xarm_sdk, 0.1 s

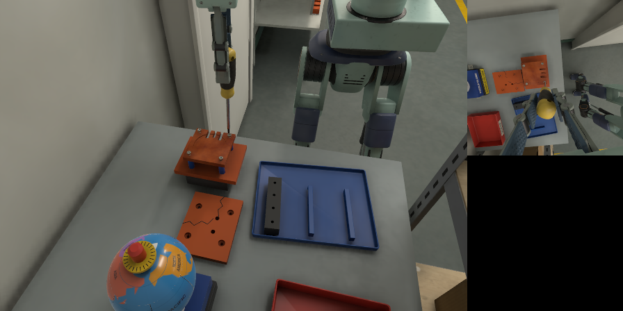R 410 -341 274, 0 -1 -100, -100 -5 0, 32. Base. Camera 902 -241 589, -65 -12 -75, -15 99 -3
arm.set_servo_cartesian([410.0, -341.1, 273.9, -179.7, -0.4, -87.1])
arm.set_gripper_position(197)
base.move(0.0, 0.0, 0.0)

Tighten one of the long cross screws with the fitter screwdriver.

arm.set_servo_cartesian([412.3, -341.0, 273.9, -179.9, -0.5, -60.1])
arm.set_gripper_position(142)
base.move(-0.1, 0.0, 0.0)
